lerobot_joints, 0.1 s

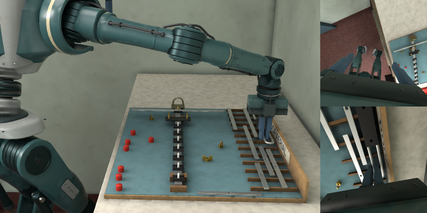R joints 58 78 -77 58 -86 72 -54, 378 -651 38, -1 0 -100, 54 -84 -1, 6. L joints 110 14 -81 101 -68 99 -90, 352 -10 337, 0 0 -100, 0 -100 0, 110. Torso joints 384. Base. Camera -775 -1076 564, 77 54 -34, 57 -82 0
{"right_j1.pos": 58.4, "right_j2.pos": 78.3, "right_j3.pos": -77.0, "right_j4.pos": 58.3, "right_j5.pos": -85.8, "right_j6.pos": 71.9, "right_j7.pos": -54.3, "right_grip.pos": 5, "left_j1.pos": 110.5, "left_j2.pos": 14.1, "left_j3.pos": -81.1, "left_j4.pos": 101.0, "left_j5.pos": -67.6, "left_j6.pos": 99.2, "left_j7.pos": -89.7, "left_grip.pos": 100, "t1.pos": 384.4, "forward.pos": 0.0, "left.pos": 0.0, "turn_left.pos": 0.0}

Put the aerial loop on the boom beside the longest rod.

{"right_j1.pos": 59.4, "right_j2.pos": 80.7, "right_j3.pos": -76.4, "right_j4.pos": 63.4, "right_j5.pos": -86.7, "right_j6.pos": 73.4, "right_j7.pos": -48.8, "right_grip.pos": 0, "left_j1.pos": 110.5, "left_j2.pos": 14.1, "left_j3.pos": -81.1, "left_j4.pos": 101.1, "left_j5.pos": -67.6, "left_j6.pos": 99.2, "left_j7.pos": -89.7, "left_grip.pos": 100, "t1.pos": 384.5, "forward.pos": 0.0, "left.pos": 0.0, "turn_left.pos": 0.0}
